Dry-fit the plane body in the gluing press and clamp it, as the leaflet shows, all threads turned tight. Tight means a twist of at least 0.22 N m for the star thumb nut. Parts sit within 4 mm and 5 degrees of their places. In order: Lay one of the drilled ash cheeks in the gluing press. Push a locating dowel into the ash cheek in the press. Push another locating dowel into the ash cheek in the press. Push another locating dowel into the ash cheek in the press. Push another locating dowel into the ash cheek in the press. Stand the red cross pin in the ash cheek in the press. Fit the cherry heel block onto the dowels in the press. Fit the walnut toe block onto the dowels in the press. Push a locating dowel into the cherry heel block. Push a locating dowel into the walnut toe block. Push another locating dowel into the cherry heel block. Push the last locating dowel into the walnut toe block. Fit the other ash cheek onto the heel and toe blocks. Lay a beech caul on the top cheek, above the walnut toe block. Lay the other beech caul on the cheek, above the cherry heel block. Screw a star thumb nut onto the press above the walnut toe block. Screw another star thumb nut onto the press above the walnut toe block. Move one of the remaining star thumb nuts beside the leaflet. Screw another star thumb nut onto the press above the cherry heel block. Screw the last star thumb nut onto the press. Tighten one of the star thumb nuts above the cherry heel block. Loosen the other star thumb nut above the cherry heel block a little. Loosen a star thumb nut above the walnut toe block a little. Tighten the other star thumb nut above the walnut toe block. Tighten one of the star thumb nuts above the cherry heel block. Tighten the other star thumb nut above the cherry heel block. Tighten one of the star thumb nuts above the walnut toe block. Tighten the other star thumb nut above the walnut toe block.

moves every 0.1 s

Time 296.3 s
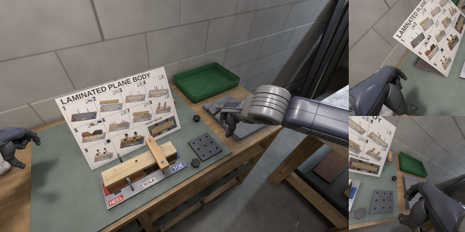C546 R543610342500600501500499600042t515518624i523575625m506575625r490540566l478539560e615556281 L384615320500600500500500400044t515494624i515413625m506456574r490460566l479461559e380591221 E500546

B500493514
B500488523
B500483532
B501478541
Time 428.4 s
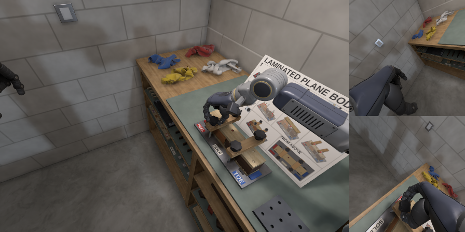C546 R535612354500600500436500577026t511523624i527562625m510567625r490540558l478541553e611574285 L403563322500600500500500400044t515494624i515413625m506456574r490460566l479461559e371555239 E500546

R502500499500534500500t511540483r500501498l500501498e498488506
R502500499500534500500
R501500498499534500500t511540483i494477491r499501499
R501500498499534500500e485492520
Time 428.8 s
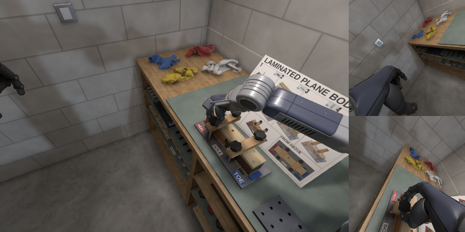C546 R535612354500600500481500598026t514524624i526563626m509567625r490541557l478542551e609570289 L403563322500600500500500400044t515494624i515413625m506456574r490460566l479461559e371555239 E500546

R501500498500534500500
R501500498500533500500i495476490r500502499
R500499497499523500500
R500499497499510500500
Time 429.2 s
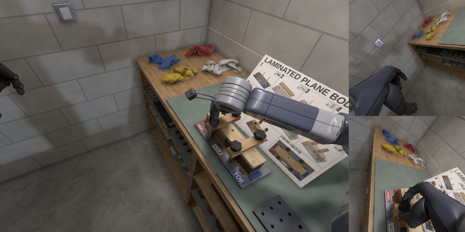C546 R535612354500600501525499597027t517523624i525564626m509566625r490543556l478542551e601568297 L403563322500600500500500400044t515494624i515413625m506456574r490460566l479461559e371555239 E500546

hold
hold
R500500497499511500500e490496509
R500500497499523500500
